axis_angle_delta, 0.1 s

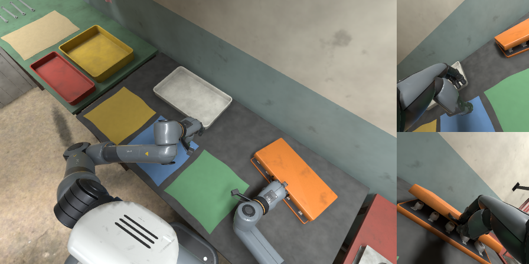R 507 -207 76, 53 -22 -82, 75 -32 57, 0, tips 17 37 124, 24 52 125, 6 54 124, -14 43 56. L 464 161 185, 1 0 -100, -100 6 -1, 49, tips 17 -14 124, 26 -79 125, 6 -79 125, -13 -40 67. Base. Camera 133 -75 977, 40 26 -88, 54 -84 0

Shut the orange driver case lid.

right position: -0.2 0.1 -0.3; rotation: -0.12 -0.87 -0.48 0.3; thumb: 0.1 1.1 -0.3; index: -0.1 -0.8 -0.3; middle: 0.0 -0.2 -0.1; ring: 0.0 0.0 0.0
left position: -0.1 0.0 0.0; gripper: 4.9; thumb: 0.0 -0.1 0.0; index: 0.0 0.0 0.0; middle: 0.0 0.1 0.0; ring: 0.0 0.0 0.0
base: 0.0 0.0 0.0
